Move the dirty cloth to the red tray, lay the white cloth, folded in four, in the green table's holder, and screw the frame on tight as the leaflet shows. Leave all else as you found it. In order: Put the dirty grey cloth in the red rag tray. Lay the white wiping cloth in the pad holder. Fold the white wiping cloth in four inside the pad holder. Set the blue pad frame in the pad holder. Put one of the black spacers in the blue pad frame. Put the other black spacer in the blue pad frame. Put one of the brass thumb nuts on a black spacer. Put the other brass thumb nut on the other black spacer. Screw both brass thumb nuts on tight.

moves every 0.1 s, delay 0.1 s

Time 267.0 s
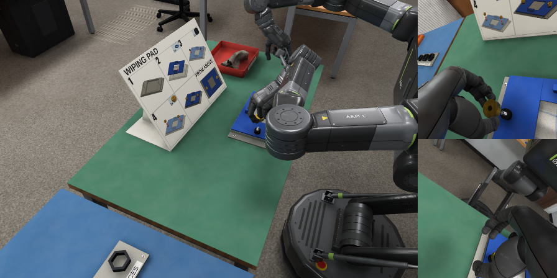C545 R565647504500600500592500460045t515517624i524577625m506577625r490540566l478539560e614592526 L542659435500600500595500532021t515474624i524437625m506439626r490457556l478458551e543612368

R499510471500465500500e481493477 L501499499
R498518466500468500500e481502477
R498522462500473500500
R498520467500480500500
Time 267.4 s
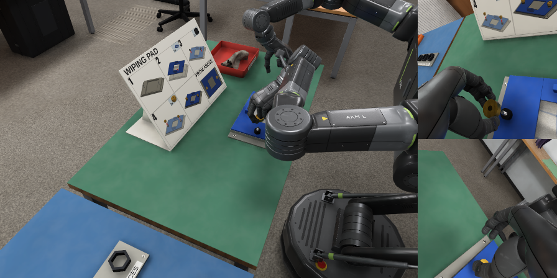C545 R563652492500600500599500511045t515517624i524577625m506577625r490540566l478539560e606588516 L542659435500600500595500532021t515474624i524437625m506439626r490457556l478458551e543612368

R499514478500487500500
R500507489500494501500 Lt502488497i500506499m500505498
R501501497500498501500
hold
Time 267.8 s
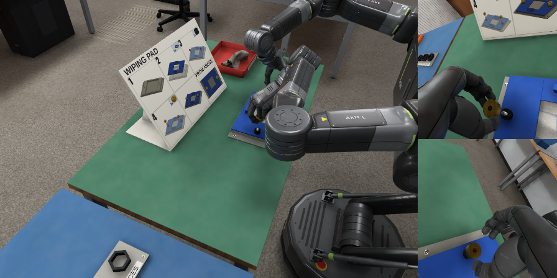C545 R562659481500600500595500532045t515517624i524577625m506577625r490540566l478539560e601591510 L541659435500600500595500532021t515474624i524437626m506439626r490457556l478458551e543612368

hold
R501499500
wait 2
R502500501
hold
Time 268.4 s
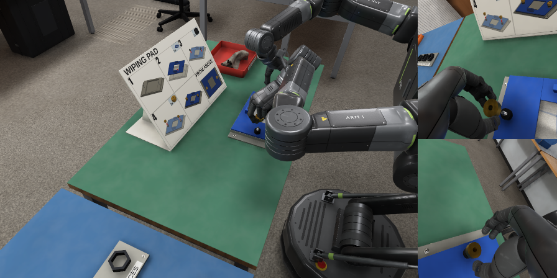C545 R562659481500600500595500532045t515517624i524577625m506577625r490540566l478539560e601591510 L541659435500600500595500532021t515473624i525436626m506439626r490457556l478458551e543612368

hold
hold
R501507500t500505500i500495500m500496500 L501505499e500496500
R501515499 L501512499e500494500
